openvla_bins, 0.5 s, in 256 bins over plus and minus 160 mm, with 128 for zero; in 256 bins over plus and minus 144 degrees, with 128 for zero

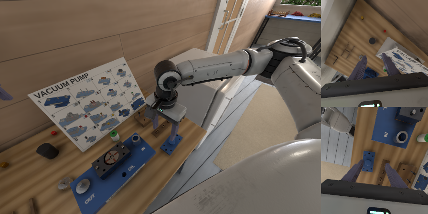R 14 101 482, -1 70 72, -78 -45 43, 78. L -454 -7 317, 0 70 72, -1 -72 70, 54. Base. Camera 1310, 0 -70 -72

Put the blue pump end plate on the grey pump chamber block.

156 156 163 128 128 127 155 128 128 128 128 128 128 109 128 128 128
